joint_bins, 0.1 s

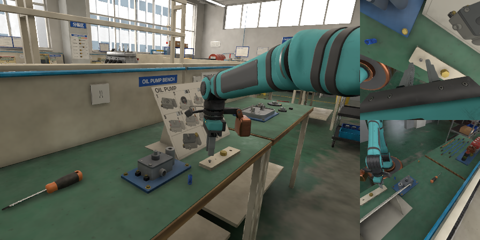R joints 41 12 94 0 74 103, 598 -462 64, 0 0 -100, 60 -80 0, 30. Camera 289 212 390, 53 -80 -28, -83 -56 4

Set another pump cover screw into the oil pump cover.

128 128 128 128 128 128 68
